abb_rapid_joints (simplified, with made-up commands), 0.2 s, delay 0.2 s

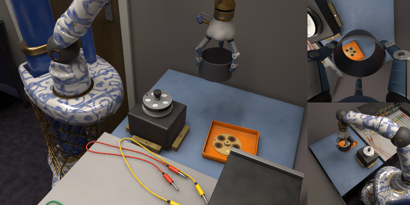R joints -36 32 9 70 -5 78 -15, 456 358 1020, 0 1 -100, 50 87 1, 108, tips 0 -62 147, 54 31 147, -54 31 147. Torso joints 474. Base. Camera 921 -311 1516, -58 49 -65, 65 76 -1
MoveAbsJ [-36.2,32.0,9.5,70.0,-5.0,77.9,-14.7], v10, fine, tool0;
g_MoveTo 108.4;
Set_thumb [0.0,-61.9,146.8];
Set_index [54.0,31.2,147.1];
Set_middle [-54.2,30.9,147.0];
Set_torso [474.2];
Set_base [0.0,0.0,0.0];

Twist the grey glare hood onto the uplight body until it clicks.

MoveAbsJ [-26.1,17.2,12.2,92.1,-3.6,71.1,-37.7], v500, fine, tool0;
g_MoveTo 93.5;
Set_thumb [0.0,-33.1,144.3];
Set_index [16.0,8.6,140.2];
Set_middle [-15.9,8.5,140.1];
Set_base [0.0,0.2,0.0];
